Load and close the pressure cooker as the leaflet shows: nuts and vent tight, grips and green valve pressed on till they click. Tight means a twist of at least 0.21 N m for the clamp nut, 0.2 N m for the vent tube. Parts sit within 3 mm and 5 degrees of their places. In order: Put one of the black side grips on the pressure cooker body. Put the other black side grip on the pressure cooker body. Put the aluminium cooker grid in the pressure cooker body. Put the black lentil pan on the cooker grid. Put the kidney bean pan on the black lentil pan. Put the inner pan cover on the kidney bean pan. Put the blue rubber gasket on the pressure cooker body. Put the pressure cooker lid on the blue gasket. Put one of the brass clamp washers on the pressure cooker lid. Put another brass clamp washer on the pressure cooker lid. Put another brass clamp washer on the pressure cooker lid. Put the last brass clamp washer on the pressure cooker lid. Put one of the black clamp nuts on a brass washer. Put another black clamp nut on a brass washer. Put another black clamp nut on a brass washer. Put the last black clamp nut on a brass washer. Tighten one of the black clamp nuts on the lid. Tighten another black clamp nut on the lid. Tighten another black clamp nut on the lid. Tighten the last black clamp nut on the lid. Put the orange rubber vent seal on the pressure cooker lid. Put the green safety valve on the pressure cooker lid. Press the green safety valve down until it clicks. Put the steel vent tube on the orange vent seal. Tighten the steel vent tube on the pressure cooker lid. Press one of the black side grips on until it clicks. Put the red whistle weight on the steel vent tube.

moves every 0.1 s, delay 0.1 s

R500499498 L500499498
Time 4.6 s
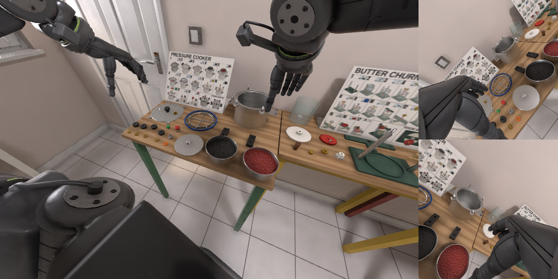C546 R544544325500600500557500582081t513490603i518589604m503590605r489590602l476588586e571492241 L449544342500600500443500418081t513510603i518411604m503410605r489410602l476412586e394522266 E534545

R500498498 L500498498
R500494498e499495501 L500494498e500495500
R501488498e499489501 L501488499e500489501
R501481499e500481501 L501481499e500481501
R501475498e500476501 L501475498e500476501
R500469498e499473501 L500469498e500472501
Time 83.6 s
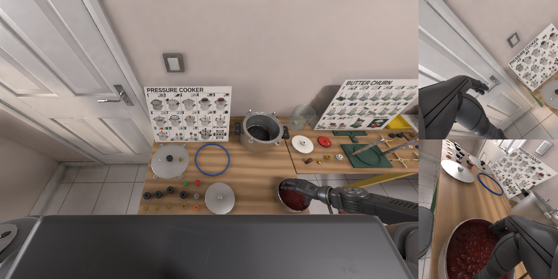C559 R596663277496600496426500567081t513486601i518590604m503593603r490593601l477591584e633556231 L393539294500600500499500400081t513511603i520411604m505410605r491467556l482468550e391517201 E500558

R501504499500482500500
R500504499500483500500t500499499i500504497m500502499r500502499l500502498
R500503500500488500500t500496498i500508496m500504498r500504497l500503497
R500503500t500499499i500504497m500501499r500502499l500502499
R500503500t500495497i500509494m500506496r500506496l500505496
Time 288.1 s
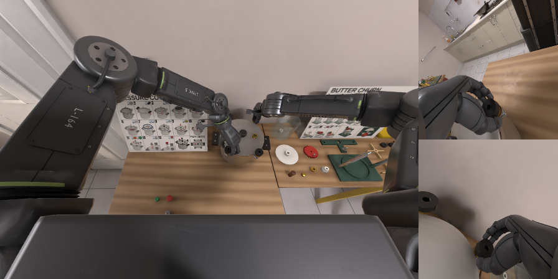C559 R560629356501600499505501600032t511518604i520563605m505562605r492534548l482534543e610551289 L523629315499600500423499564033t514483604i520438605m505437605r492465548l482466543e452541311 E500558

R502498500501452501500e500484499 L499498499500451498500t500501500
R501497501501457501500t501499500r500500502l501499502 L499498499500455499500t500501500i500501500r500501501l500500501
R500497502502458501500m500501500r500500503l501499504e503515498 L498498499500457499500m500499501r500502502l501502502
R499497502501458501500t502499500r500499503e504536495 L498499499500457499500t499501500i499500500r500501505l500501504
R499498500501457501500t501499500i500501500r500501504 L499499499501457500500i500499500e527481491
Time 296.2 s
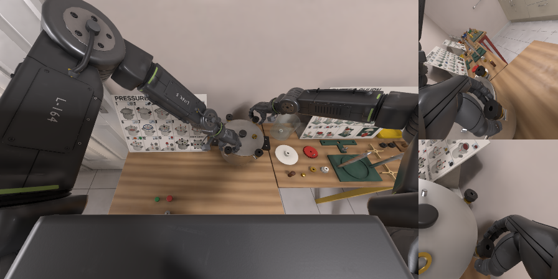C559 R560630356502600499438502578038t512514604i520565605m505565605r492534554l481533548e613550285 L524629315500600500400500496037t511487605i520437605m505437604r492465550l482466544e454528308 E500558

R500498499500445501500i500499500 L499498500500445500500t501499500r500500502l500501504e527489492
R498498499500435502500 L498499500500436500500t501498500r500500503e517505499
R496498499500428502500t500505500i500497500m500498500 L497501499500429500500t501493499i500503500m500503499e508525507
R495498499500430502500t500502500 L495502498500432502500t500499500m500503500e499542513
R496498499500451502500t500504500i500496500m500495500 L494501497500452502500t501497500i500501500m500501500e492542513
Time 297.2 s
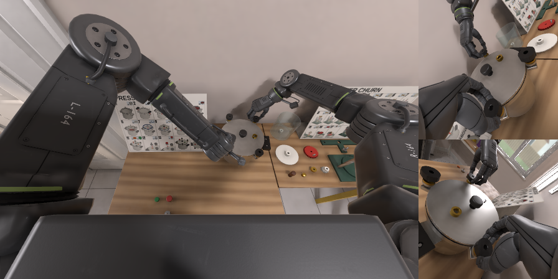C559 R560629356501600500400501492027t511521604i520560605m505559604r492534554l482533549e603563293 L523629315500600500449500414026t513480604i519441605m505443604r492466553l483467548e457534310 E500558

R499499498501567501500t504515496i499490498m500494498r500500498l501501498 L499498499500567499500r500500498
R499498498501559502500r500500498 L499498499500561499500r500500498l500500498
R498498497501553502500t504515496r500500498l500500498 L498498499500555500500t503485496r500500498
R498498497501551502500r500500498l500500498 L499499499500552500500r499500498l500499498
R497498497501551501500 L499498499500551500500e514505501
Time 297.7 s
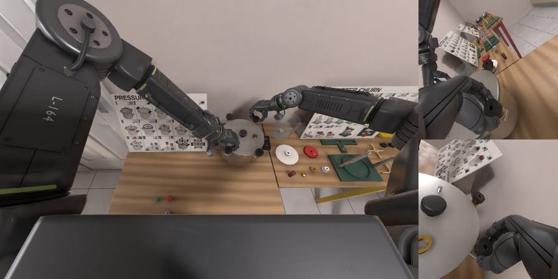C559 R561629356502600499430502572025t512521604i520560605m505558604r492533551l483533546e614555284 L524629315500600500401500486025t512479604i520441605m505443604r492466550l482467545e453528308 E500558

R497498497502554501500t504514497m500495499r500501498l500501498 L499498498500554499500r500499498e509516504
R497498498502561500500 L499498497500560500500e506532508
R497498499502568500500t505512497i499491498m500495499 L499499497500567500500t501486497i499507499m500504499l500499499e508545509
R497498499502573500500t505510498i499493499m500496499r499501499l500501499 L498499497500572501500r500499499e513556508
R497498499502568499500t505509498i499495499m500498499e464509532 L497499499500567501500t501487497i499505499m500502499e518555503
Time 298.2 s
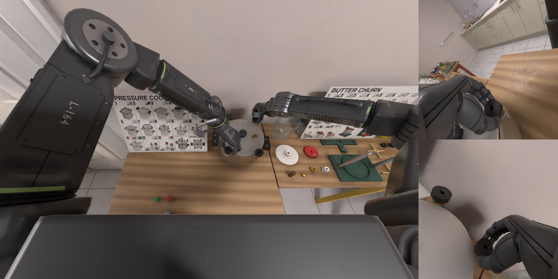C559 R560629356500600498500502600025t511521604i520559605m505558605r492534548l482534543e612556285 L524629315501600500420501560026t513481604i520442605m505444604r492465548l482466544e456535309 E500558

R497498498502548499500t504508498i499496499 L496499500500546501500t502489497i499504499m500501499l500499499
R497498499501527498500t504507499m499500500r500501499 L497499500500524501500t502492498i500503499m500500499
Rr500501500l500500501 Lt502494499m500502499
R498498499t504511498i499495499m500498500 Lt502492499i500507499m500504499l500500501
Rt504512497i499494499 Lt502487497i499510498m500507498
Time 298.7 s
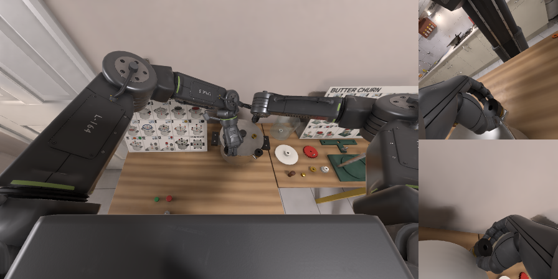C559 R560629356500600500558500581027t512520604i520559605m505558605r492536547l482535543e603559293 L523629315500600500469500595027t512479604i520439605m505441604r492464547l482465542e461548311 E500558

R498498499500500500500m500497499 L498499499t502486496
Ri499493499l500500499 Lt503485496i499511498m501508498
Rr500500499 Ll501500500
hold
Lm500509497
R498499500500499500500t502506499i500496499m500499500 Lt501493499i499505499m500504499
R498499500500498500500t500501500i501500500m500500501e498496502 L497499498500498500500t499500500i499500500m499500500l499500500
R498499500500485500500t500499500i500501500m500501500r500500501e506493496 L497500498501485500500t500501500i500499500m500499500e482506503
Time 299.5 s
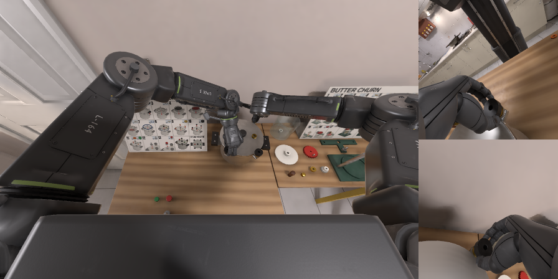C559 R560629356500600500559500581026t512520604i520559606m505558605r492536547l481535542e603559294 L523629315500600500469500595026t512479604i520440606m505441605r492464547l482465543e461549311 E500558

R498499500499464500500t500499500i500502500m500502500 L497500499501463500500t500501500i500499500m500498500e461508503
R499499499499443499500t501498500i499503500m500503500e517493486 L498500499501442500500t501502500i500498500m501498500e447502502
R499499498499431500500t501498500i500503500m500503500 L499499499500430499500t501503500i500497500m500498500e446491499
R500499497500431500500t500496500i500504500m500504500r500499502l501498502 L500498499500430498500t501505500i500496500m500497500r500500502l501500501e457481497
R501498498501439502500i500502500r500499504l501498504 L501498499500438498500i500498499m500498499r500501503l501502504e479473497
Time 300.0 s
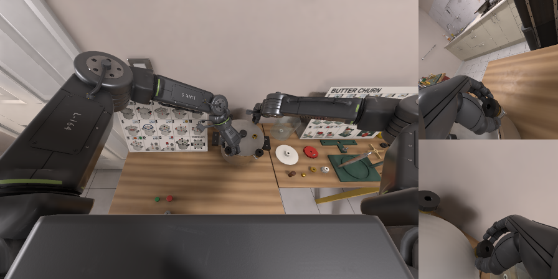C559 R560630356501600498503502600033t513517605i520563606m505562605r492536548l481535543e610555289 L523630316498600501422498562034t512482604i520436606m505436606r492464547l481465543e449548312 E500558

R501498499501448502500t500498500m501502500r500499503l500499503 L501497498499447497500t500503500r500502504l501501503
R501498500501455501500r500498503l500500505 L502497497499454497500i500501500m501500500r500501505l501501504
R501497501502461501500r500498503e498496502 L500497497499460497500m500501500l500501503
R500497501502466501500e500513499 L499497498500465498500r500500503e552451485
R500498500501469501500 L498498499501468499500m500501500e538468487
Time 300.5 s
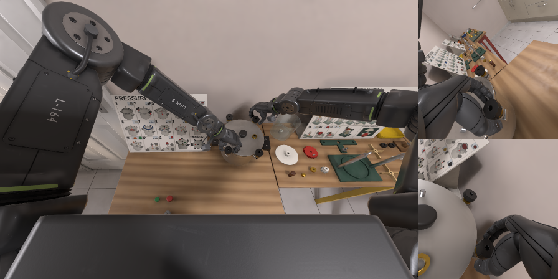C559 R560630356501600499439501579038t512514604i519565606m506564605r492533553l482533549e613549286 L524629315500600499400500498038t513486604i520435606m505435605r492466553l482467549e451531309 E500558

R499498499500470501500r500501501e500531498 L497499500501470500500r500500502l501500501e525483491
R498499499500469500500 L496500501501469501500e520489493
R498499499500458500500r500501501 L497500501500458501500e523493493
R498499499500444500500t500501500i500499500l500499501 L499500500500444500500t500499500i500502500m500501500e522500496
R498499499500432501500t501506499i500497499m500498499l500499500 L499500499500433500500t500496500i500503500m500502500e516515502
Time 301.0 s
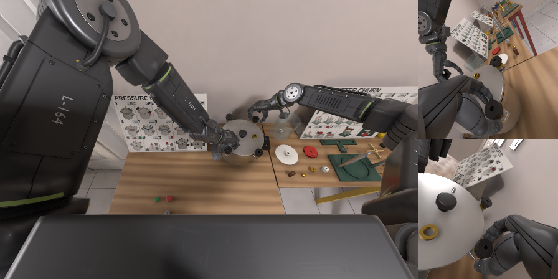C559 R560629356502600499410502544038t512514605i519565606m506564605r492534555l482533549e612558285 L524629316502600500412501452038t513486604i520435606m505435605r492466556l483467550e463521305 E500558

R497499499500429502500t500502500m500498500r500500501 L497501497500430501500t500499500m500501500e503534511
R496499499500446502500t500501500m500499500 L495501496499448502500e496535512
R497498499500472501500t500505500i500496500m500497500r500500499l501501499 L495501496499473502500t502493499i499503499m500502499r500500499l500500499e488530511
R498499498500510499500t501511498i500494500m500495499r500500497l501501498 L498500497499510501500t502487498i499506499m500505499r500500497l500500498e468525511
R500499498500541499500t501516496i500492499m499493498 L500499497500541501500t501483496i499508498m500508498e450522510
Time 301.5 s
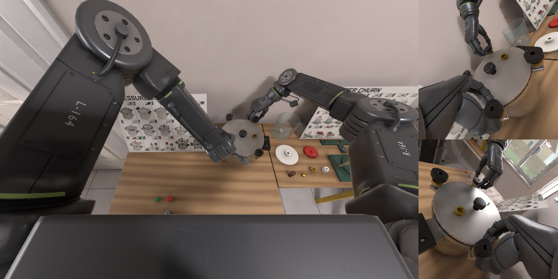C559 R560629356499600500404499473030t513518604i519560605m506561605r492534555l482533549e598564296 L523629315500600500465500406032t513483604i520440605m505438604r492466555l482467549e465530307 E500558

R500499497500562499500r500500497l500500498 L500499498501562500500r500500498l500500498
R500499498501571499500t503515496i499491498m500494499l500500498 L499499499501571499500t501485496i499508498m500505499r500500498l500500498
R499498497501569500500r500500498 L499498500500569498500t502486497i500509498r500500498
R499498497502562502500t504514497r500500498l500500498 L499498500500563499500r500500498l501499498
R498498496502556503500t504514497r500500498e512481489 L499498499500557499500r499500498
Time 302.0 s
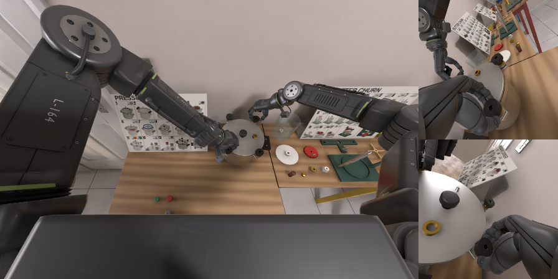C559 R561629357503600499415503552025t511521604i520559605m505558604r492533551l482533546e612559286 L524629315499600500408500461026t513479604i520441605m505441604r492466551l482467546e451532310 E500558

R497499496501554502500e507499492 L499498499500556499500t501486497r499500498l500500498
R497499496501555501500t504513497r500501498l500501498e503513494 L499498499500556499500e521500499
R497498498502560501500t505510498i499493499m500496499e497520500 L499498498500559500500r500499498l500500498e517512502
R497498498503566500500t506509498m500496499 L499498497500565500500e510531507
R497498499503572500500t505508499i498493499r500501499l500501499e478516521 L498499497500570501500t500485496i499507499l500499499e510546509
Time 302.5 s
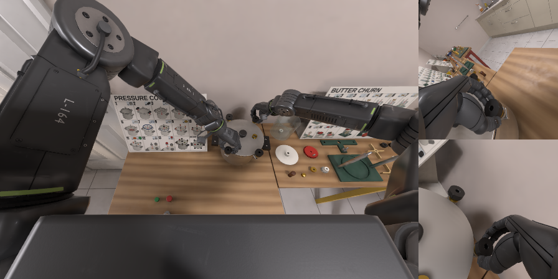C559 R560630356501600498475503597026t511521604i520560605m505559605r492534548l482534543e615558282 L524629315501600500407501538026t513481604i520442605m506443604r492466548l482466544e457529308 E500558

R496498499503575500500t505507499i498494499m500497499e466508533 L497499498500573501500e514555508
R497498499502565499500t502504499i499496499m500498499e463497536 L497500500501563502500t500492498i499503499m500501499e515552505
Rt500501500i501500500m500501500r500499500l500499500e472491527 Lt501500500i500500499m500501500l500501500
R498498499502509499500t499500499i501501500r500499501 L497500501501507501500t501501500m501500500e491524502
R498498500501474499500i501502500m500502500e511488492 L497500500501473501500t500502500i501500500m500499500e467515502
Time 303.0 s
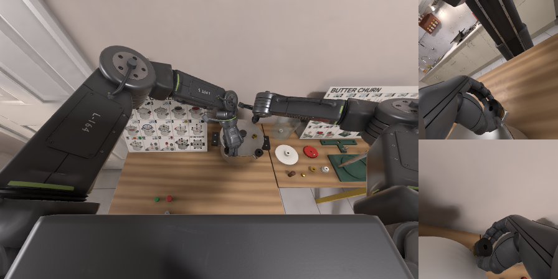C559 R560630356499600499555501584028t512519604i520560606m505559605r492534548l482535543e605560292 L524629315500600500465500594028t513481604i520441605m505442604r492465548l482466543e461546311 E500558

R498498500501448499500t500499500i500503500m500503500 L497500500500447500500t500503500i500499500m500499500
R498498499500432499500t500498500i500503500m500503500e527482476 L498499500500432500500t500503500m500499500
R499499499500430500500t500496500i500504500m500503500 L498499500500430499500t500504500i500497500m500498500
R500499499500437501500t501496500r500500501l500500501 L499498500500436498500i500497500m500499499
R501498499501445502500i500501500r500500502l500500503e503478497 L500498499500444498500e497470496
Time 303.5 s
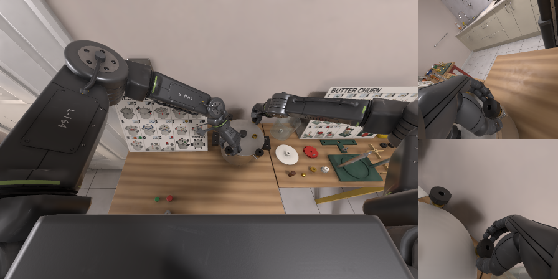C559 R560630356501600498486502599035t511516604i521565606m505563605r492534548l482534543e612555286 L524630315498600501412498548036t513486604i521437605m506437605r492465548l482467543e448544312 E500558

R501497501501451502500i499500500m500501501r499501504l501499505 L500498499500450498500i499500500
R501496502502455501500r499500503e498498502 L500497497499454497500i500501500e539453488
R500496503502456501500r500500503l501499503e500521499 L499496497500456497500m500500501r500500502l501500501e548455485
R499497501502456501500e499536499 L498498500500454499500i500499500m500499501r500500503l501500504e542469486
R499498499501449501500i500499500r500500502l500500502 L497500502501447501500t500499500e537481488
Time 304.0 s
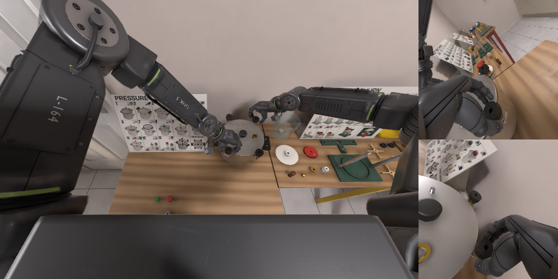C559 R560630356502600499428502570038t512514604i520565606m505564606r492534553l482533548e613551285 L525629314502600499401502483037t513487604i521437605m506437604r492465549l482467544e456526308 E500558

R498499499500439501500t500501501m500499500r500500502 L496500502501439501500i499500500r500501506l500500505e528495493
R497499499500431502500t501503500i500498500m500498499 L496501500501431501500t500496500i499501500m499501500l500500504e517511501
R496499499500427502500t501500500i500499500m500499500 L495501499500428502500t500491499i499504500m499504500r500500502l500500501e506531509
R496498499500442502500t500501500i500498500m500499500 L494502497499443502500t501486498i500506500m500506499r500500498l500500498e498537512
R497498499500466501500t500505499i500497499m500497499 L496501496499467502500t502485497i500506499m500506498l501500498e491531511
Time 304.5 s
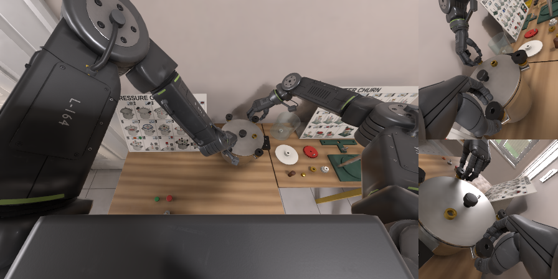C559 R560630357501600500400501491035t513516604i520564606m505563605r492534555l482533550e604563292 L524629316502600501449502414034t511485604i519439605m505439605r492466554l482467549e466525306 E500558

R499499498500502500500t500503500i500496500m500497500 L499501496499503502500t503488498m500503499r500500498l501500498e473527511
R501499498500535499500t500501500i500499500m500499500 L502500498500536501500t503489497i499504499m500502499r500500498l501500498e450525511
R501499498500559499500t500506500i500497500m500498500r500500499l500500499 L502499499500559500500t503490498m500501500r500500498
R500499498500571499500t501513497i499493498m500494498r500500497l500500498 L501499499500570499500t503487497i500509498m500505499r500500498l500500498
R500498497501569500500t501516496i499491498m500492498l501500498e533476473 L500499499500569498500r500500498l500500498
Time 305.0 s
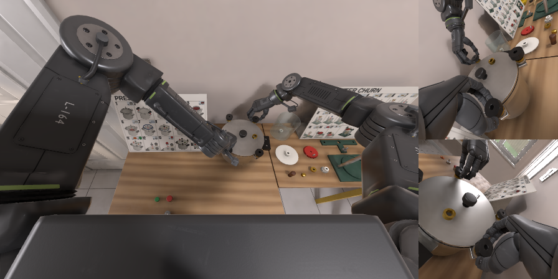C559 R560630356502600500401502512028t512519604i520560605m505560605r492534555l482533549e605563291 L523629315499600500432499427025t510479603i519440605m505443603r492466551l483467546e455535310 E500558

R500497497502562502500m500494498l501500498 L500499498500562498500i500510498m500505499r500500498
R499497497502555502500t502515496i499491498m500494498r500500498l501501498 L500499498500556499500t504487497r500499498l500499499
R498498496501552502500r500500498l500500498e507489493 L499499497500553499500l500499499e514489497
R497498497501553502500i498490498r500500498l500500498e504507494 L499499497500554500500e524495498
R497498498502556501500 L498499497500555500500e520507501
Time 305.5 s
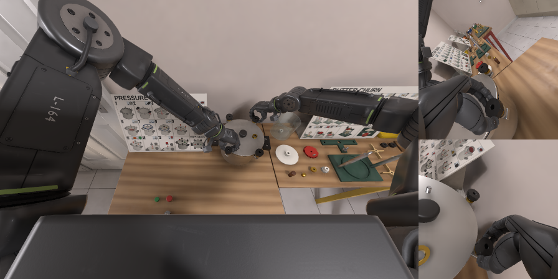C559 R560630356502600498442502581025t512522604i521560605m505559605r492534551l482533546e614554284 L524629315501600501400501501024t510479604i520441605m505444604r492465548l482466544e453528308 E500558

R498497498502562500500t504514497m500493498r500500498l500500498 L499499496500561501500r499499499l500499499e517520504
R498497499502569500500 L498499496499567500500e510537507
R498497499502573500500e472515527 L497499496500572501500e511551509
R498497499502572499500t503512497i499491498m500494498r500501498l500501499e464506534 L496499498500570501500t505488498i499507499m500503499r500499499e516556507
R498497498502553499500t503511497i499494499m500496499 L495499499500551501500t505490498i499506499m500502499e515543503
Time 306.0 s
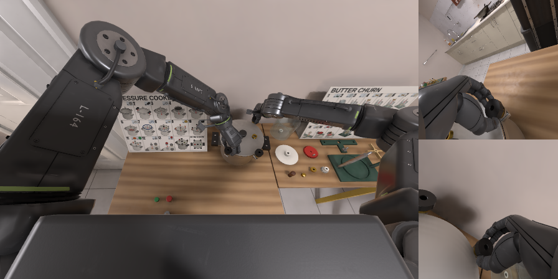C559 R560630355499600498526502597025t512520604i520559605m505558604r492534549l482533544e611560285 L524629314502600500439501579024t509479604i520441605m505444604r491465547l482465543e459537309 E500558

Rt503509498i499495499m500498500 L495499499500528501500t506491498e510526501
R498497499501513498500t502507498i499496499m500499500r499501499l500501500 Lt505494499i500505499m500502499
Rt502507499i499497500m501500500r499501500 Lt504495499
Rt503506499i499498500 Lt504493499i500506499
Rt503508499r500500501l500500501 L498499499500500500500t504492499
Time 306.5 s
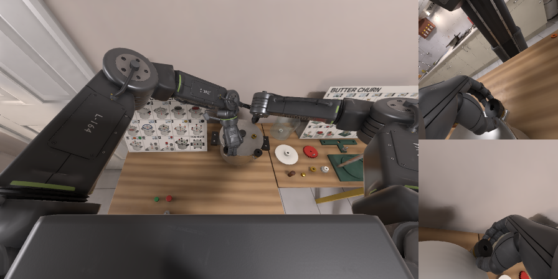C559 R559629356500600501559499581027t512518604i520558606m505558605r491536547l482535543e603561293 L523629315500600500469500595026t510480604i520440605m505444604r491464547l482465542e461547311 E500558

Rt503507499
Rt503506499m499500500r500500501 Li499507498
Ri500499499r500500501l501499501 Lt504493499i499506499
Rt503505499r500499502 L498499499500500500500t504494499i499505499
Rl501499501
Rl500500501
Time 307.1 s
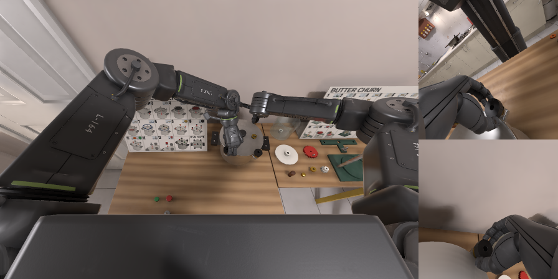C559 R559629356500600501559499581028t513518605i520559605m505558605r491535550l482534545e603561293 L523629315500600500470500595026t511479604i519439606m505443604r491464547l482465542e462547311 E500558

hold
R498499499499499500500t501503500 L498499499500499499500t502497499i500503499m500502499
R498499499499498500500t500501500i500499500 L498500498500497499500t500499500i500501500m500501500
R499499499499489500500t500499500i500501500m500501500l500500499e505490498 L497500498500487499500t500501500i500499500m500499500e485504503
R499500499499468500500t500498500i500502500m500502500e516483489 L498500498500466500500t500502500i500499500m500498500
R499500498499447500500t500498500i500503500m500503500 L498500498500446500500t501502500i500498500m500498500
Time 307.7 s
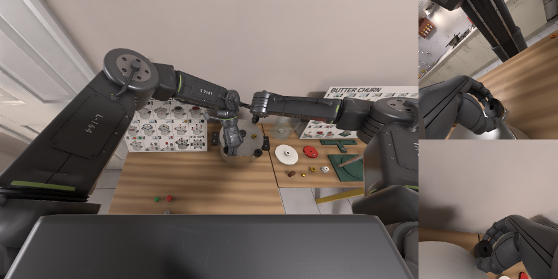C559 R559629356500600500557500582029t513517605i520559605m505558605r491535550l482534545e603560293 L523629315500600500467500595027t510480604i519438606m504442604r491464547l482465542e461547311 E500558

R499499497499433500500t500497500i500504500m500503500 L499499498500432499500t501503500i500497500m500498500
R501499497500430500500t500497500m500503500e525484476 L500498498500429499500t500504500i500497500m500497500
R501498498501436501500t500499500i500502500m500503500r500500502l501499502 L500497498500435498500t500503500
R501498499501443501500i500501500r500499503 L500497499499442498500t500503500r500500501l500500501
R500498500501450501500i500501500r500499504l501499502 L499498499500448498500t501502500i500501500m501499500r500501503l500501503
